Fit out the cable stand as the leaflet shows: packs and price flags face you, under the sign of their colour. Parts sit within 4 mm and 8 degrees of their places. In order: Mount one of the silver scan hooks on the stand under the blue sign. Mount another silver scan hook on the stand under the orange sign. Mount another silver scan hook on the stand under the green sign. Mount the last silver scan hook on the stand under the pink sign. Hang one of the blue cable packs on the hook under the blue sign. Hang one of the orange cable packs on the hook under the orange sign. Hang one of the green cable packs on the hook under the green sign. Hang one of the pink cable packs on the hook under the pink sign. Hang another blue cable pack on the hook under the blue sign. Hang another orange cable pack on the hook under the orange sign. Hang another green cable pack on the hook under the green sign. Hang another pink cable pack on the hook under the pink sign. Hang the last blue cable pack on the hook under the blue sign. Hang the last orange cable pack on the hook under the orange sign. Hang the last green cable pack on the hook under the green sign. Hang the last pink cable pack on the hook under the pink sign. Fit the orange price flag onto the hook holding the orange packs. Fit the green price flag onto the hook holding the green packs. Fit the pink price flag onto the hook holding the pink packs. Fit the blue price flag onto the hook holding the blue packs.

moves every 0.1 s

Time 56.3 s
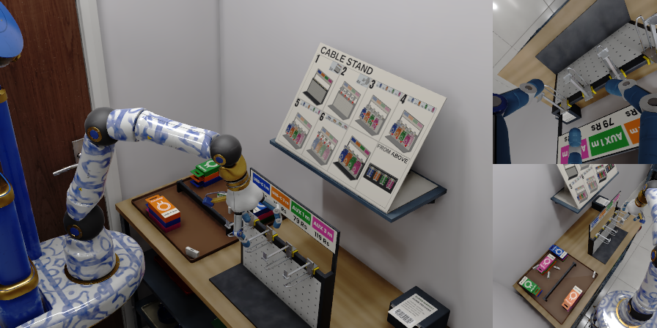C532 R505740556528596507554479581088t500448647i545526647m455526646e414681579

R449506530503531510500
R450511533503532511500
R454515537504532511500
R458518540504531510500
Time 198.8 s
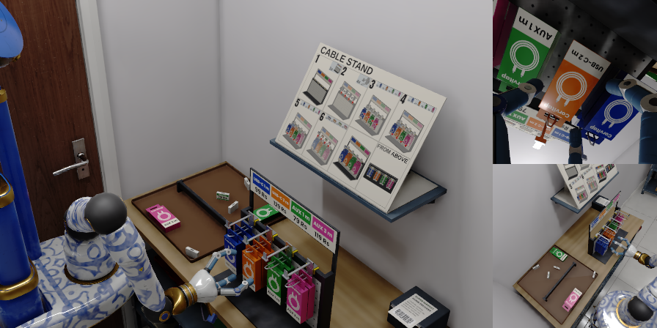C532 R494789567582503558443496582089t500447647i545526646m455527646e420709529

R492508480505512521500
R496509480505515525500i501500500
R499509482506516526500
R500509485506517526500
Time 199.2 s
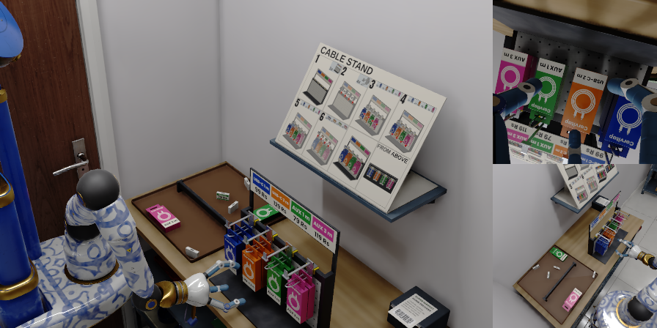C532 R492794558586529542466472590092t500446647i547527646m453527646e416697539

R500508489505518525500
R500507492505519524500
R499506496505520523500
R498505499504521523500
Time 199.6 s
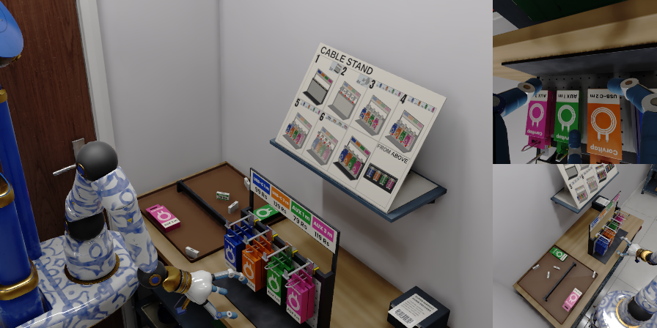C532 R492798553579557522505458591092t500446647i547527646m453527646e413687554

R496504504504521522500
R494504508504521520500
R492503511504522518500
R489502514504523517500
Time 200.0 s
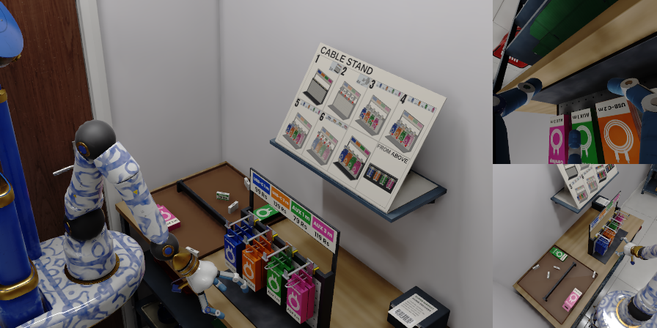C532 R488801556562578503546460580092t500446647i547527646m453527646e410682567

R485501519504524517500
R482501524505525517500
R479501529505526516500
R477500533506527514500
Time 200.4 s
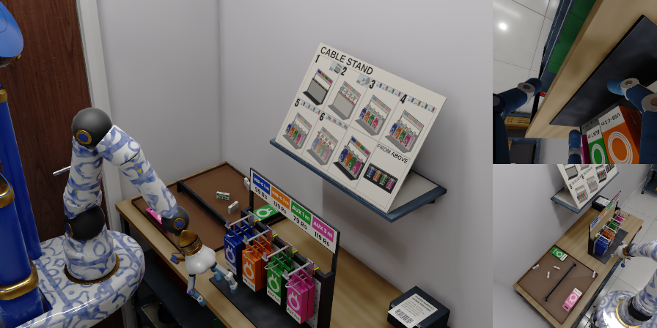C532 R479802565539591490580472552092t500446647i547527646m453527646e407679577

R478499538507528512500
R479499542508529511500
R485499548508529509500
R492499553508529507500
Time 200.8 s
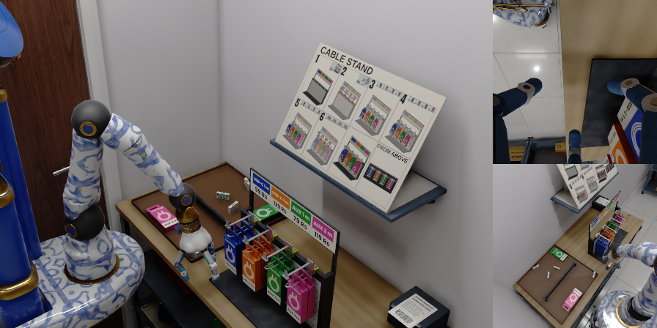C532 R470801583519597486598483510092t500446647i547527646m453527646e405678584

R501499556509528506500
R510498557509525505500
R519498555508522504500
R525499553507520503500
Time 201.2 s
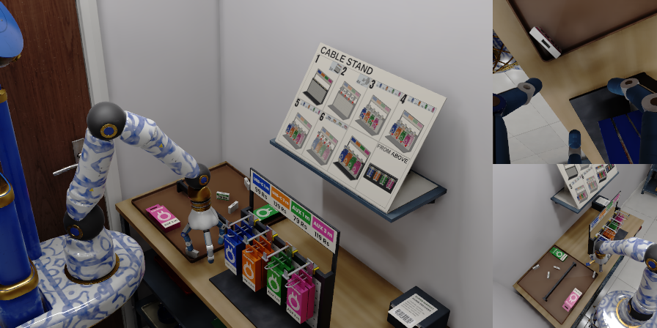C532 R472800607506599492595491470092t500446647i547527646m453527646e416681586

R531499552507517502500
R534499551506516501500
R536500549505515500500
R537501548504514500500
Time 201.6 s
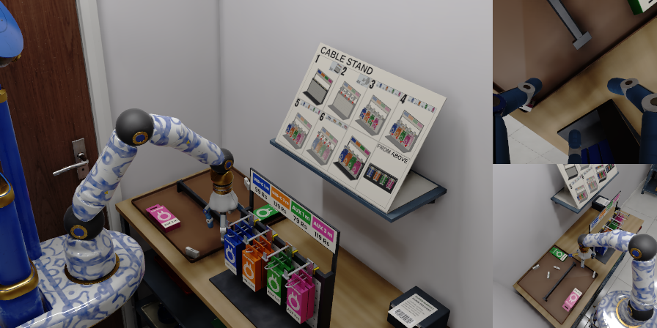C532 R486800629502600497584497446092t500446647i547527646m453527646e432688591

R539502547504513500500
R540503546504513499500e534529521
R541505546503513499500
R542507545501512499500
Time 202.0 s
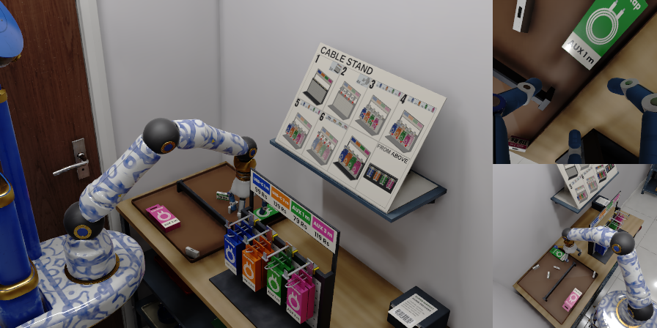C532 R502801650500600501571501430092t500446647i547527646m453527646e447701602

R538510541500510499500
R533511534500509499500
R521507521500506499500
R509504508
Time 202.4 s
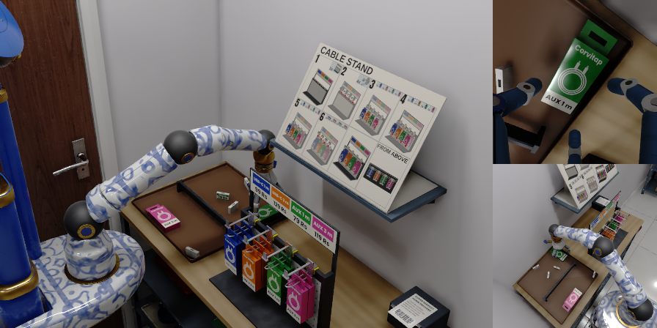C532 R515804664499600500561501421092t500446647i547527646m453527646e456717614

R503501500
hold
hold
hold
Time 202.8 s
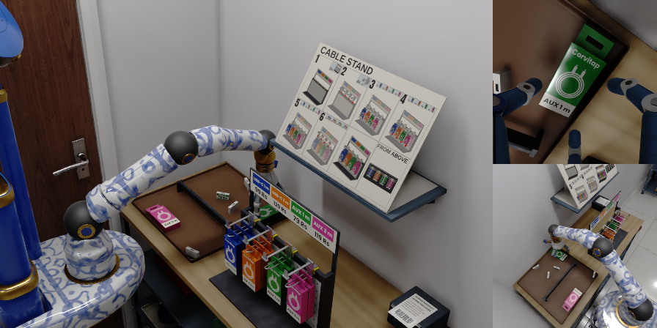C532 R516804664500600500561500421092t500446647i547527646m453527646e456717615

R503511500
R505520500
R504519500
R502514500
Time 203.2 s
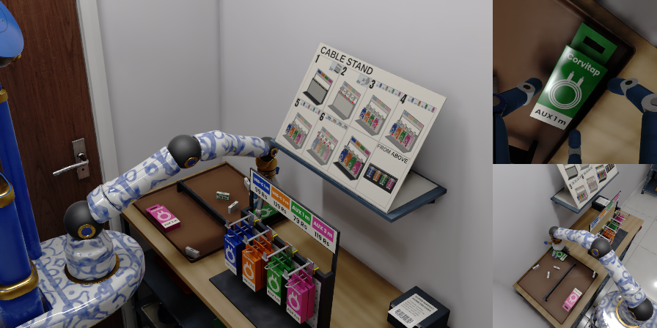C532 R517811664500600500561500421092t500446647i547527646m453527646e457721616

R501508501
R500504501
R496502504
R494501508
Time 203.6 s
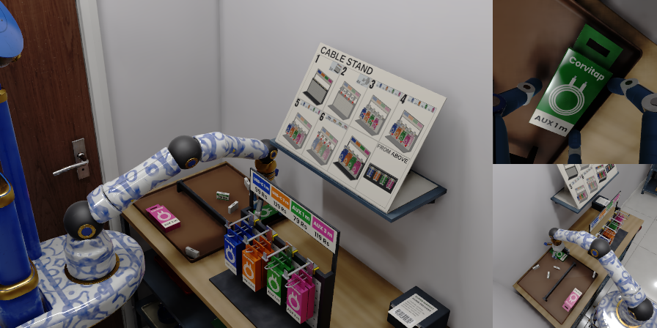C532 R516813666500600500561500421092t500446647i547527646m453527646e458722616

R496501506
R499503501
R500504499
R500505499500499500500
